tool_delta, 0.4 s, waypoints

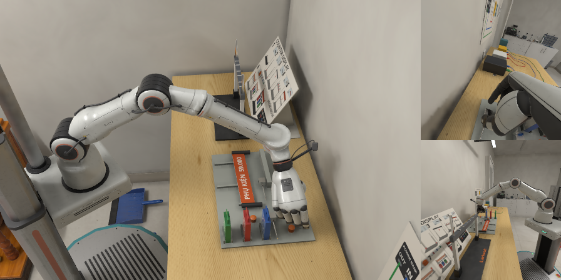R 283 1106 783, 34 94 -3, -7 0 -100, 19, tips 21 38 176, 22 95 178, 9 62 106, -14 57 94, -31 55 84. Base. Camera 1168, -2 68 73, 100 3 0

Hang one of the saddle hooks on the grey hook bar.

R490500525501501499499t500500500m500500500r500500500l500500500 B500500500
